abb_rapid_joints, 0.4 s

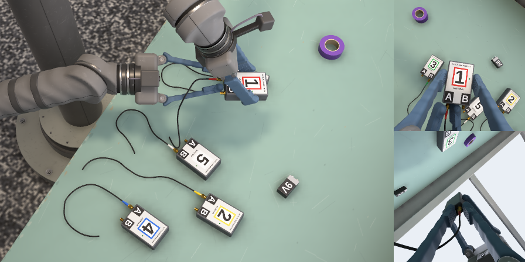R joints 24 23 -48 106 -162 23 -146, 580 75 168, 65 75 -8, -63 60 50, 16. L joints 93 17 -101 83 108 -112 -28, 632 111 174, 28 32 -91, 75 -66 0, 53. Camera 952 -343 1081, -31 31 -90, 69 72 1
T_ROB_R: MoveAbsJ [24.5,22.7,-47.8,106.5,-161.6,23.0,-146.3], vmax, fine, tool0;
T_ROB_R: g_MoveTo 15.7;
T_ROB_L: MoveAbsJ [93.3,17.0,-100.6,83.5,107.9,-111.6,-27.8], vmax, fine, tool0;
T_ROB_L: g_MoveTo 53.4;

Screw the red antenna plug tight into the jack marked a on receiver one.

T_ROB_R: MoveAbsJ [24.5,22.7,-47.8,106.5,-161.6,22.9,-146.3], vmax, fine, tool0;
T_ROB_R: g_MoveTo 6.7;
T_ROB_L: g_MoveTo 43.8;
